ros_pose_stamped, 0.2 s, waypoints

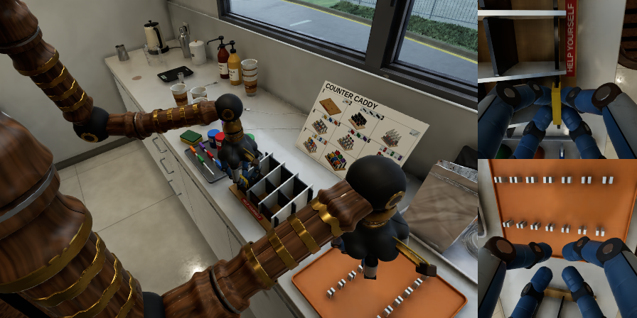R 549 -331 1056, 25 2 -97, -68 71 -16, 25, tips 0 -23 179, 22 0 178, 0 22 178, -23 0 178. L 506 120 958, 4 -5 -100, -73 -69 1, 16, tips 0 17 179, 19 -1 179, 1 -19 179, -18 1 179. Base. Camera 174 -486 1641, 36 67 -65, 84 -54 -9
right_pose: {position: {x: 0.5491, y: -0.3309, z: 1.0560}, orientation: {x: -0.377, y: 0.917, z: -0.039, w: 0.122}}
right_gripper: {position: 0.0250}
right_thumb: {thumb_x: 0.0000, thumb_y: -0.0229, thumb_z: 0.1787}
right_index: {index_x: 0.0221, index_y: -0.0005, index_z: 0.1784}
right_middle: {middle_x: 0.0001, middle_y: 0.0218, middle_z: 0.1785}
right_ring: {ring_x: -0.0226, ring_y: 0.0002, ring_z: 0.1783}
left_pose: {position: {x: 0.5063, y: 0.1201, z: 0.9577}, orientation: {x: 0.918, y: -0.395, z: 0.030, w: 0.017}}
left_gripper: {position: 0.0158}
left_thumb: {thumb_x: 0.0000, thumb_y: 0.0168, thumb_z: 0.1793}
left_index: {index_x: 0.0187, index_y: -0.0014, index_z: 0.1785}
left_middle: {middle_x: 0.0005, middle_y: -0.0185, middle_z: 0.1790}
left_ring: {ring_x: -0.0182, ring_y: 0.0006, ring_z: 0.1787}
base: {forward: 0.0000, left: 0.0000, turn_left: 0.000}

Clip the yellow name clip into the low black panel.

right_pose: {position: {x: 0.5493, y: -0.3307, z: 1.0560}, orientation: {x: -0.377, y: 0.917, z: -0.039, w: 0.122}}
right_gripper: {position: 0.0249}
right_thumb: {thumb_x: 0.0000, thumb_y: -0.0230, thumb_z: 0.1784}
right_index: {index_x: 0.0222, index_y: -0.0004, index_z: 0.1784}
right_middle: {middle_x: 0.0001, middle_y: 0.0223, middle_z: 0.1784}
right_ring: {ring_x: -0.0225, ring_y: 0.0002, ring_z: 0.1783}
left_pose: {position: {x: 0.5066, y: 0.1197, z: 0.9479}, orientation: {x: 0.918, y: -0.394, z: 0.030, w: 0.016}}
left_gripper: {position: 0.0009}
left_thumb: {thumb_x: 0.0000, thumb_y: 0.0139, thumb_z: 0.1784}
left_index: {index_x: 0.0166, index_y: 0.0017, index_z: 0.1777}
left_middle: {middle_x: -0.0020, middle_y: -0.0147, middle_z: 0.1771}
left_ring: {ring_x: -0.0160, ring_y: -0.0015, ring_z: 0.1776}
base: {forward: 0.0001, left: 0.0001, turn_left: 0.000}
